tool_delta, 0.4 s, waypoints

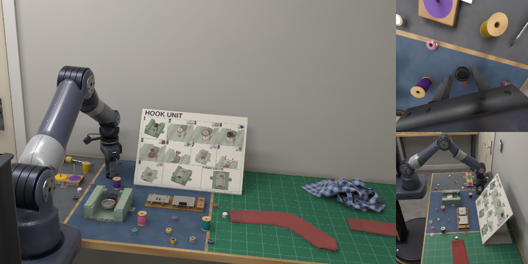R -304 788 1569, 0 100 0, -45 0 89, 51. Base. Camera 814, 2 36 93, 100 -6 0

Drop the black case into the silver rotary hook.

R501500505500500500475 B500500500
